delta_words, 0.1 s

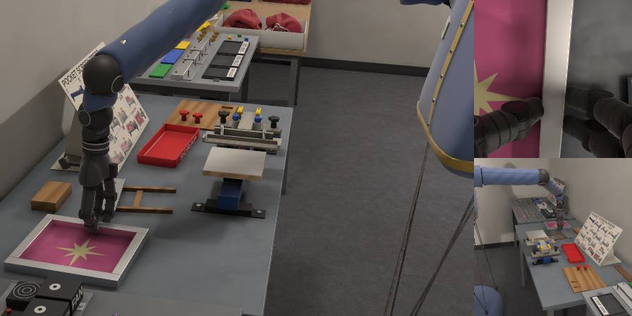R -291 773 1273, -2 100 -8, 19 8 98, 16, tips 0 -19 176, 15 19 177, -15 19 177. Base. Camera 801, 2 42 91, 100 -5 0

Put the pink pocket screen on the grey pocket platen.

R right 1 up 20 away 2 tipnear 4 tipleft 1 close 15t500532483i500475490m500474489 B500500501
